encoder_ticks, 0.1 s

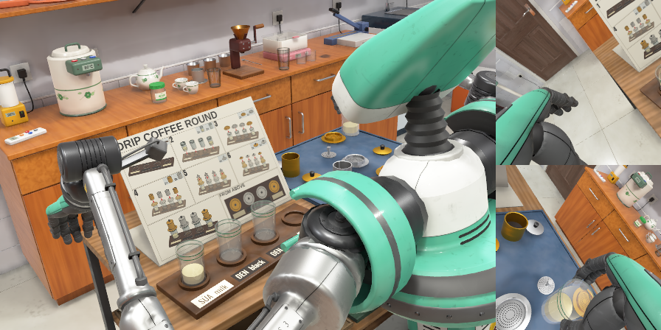R joints 102 67 -77 65 102 -70 -30, 609 -464 160, 1 -1 -100, 90 44 0, 49, tips 15 13 124, 24 78 125, 6 77 125, -10 43 56, -22 41 51. L joints 114 114 -69 124 98 -84 11, 350 447 243, 0 0 -100, -100 1 0, 96, tips 15 12 123, 21 -106 124, 4 -106 125, -13 -107 122, -28 -104 102. Torso joints 201. Base. Camera -327 652 685, 72 -55 -43, -63 -77 -7
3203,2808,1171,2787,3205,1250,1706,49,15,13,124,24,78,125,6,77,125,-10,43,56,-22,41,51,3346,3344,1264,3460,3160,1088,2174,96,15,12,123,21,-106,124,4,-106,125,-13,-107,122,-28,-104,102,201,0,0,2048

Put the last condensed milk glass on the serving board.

3190,2838,1192,2912,3225,1233,1721,35,16,33,121,23,68,124,6,68,123,-11,43,55,-21,41,51,3346,3345,1264,3460,3161,1088,2173,96,15,12,123,21,-106,124,4,-106,125,-13,-107,122,-28,-104,102,201,0,0,2048
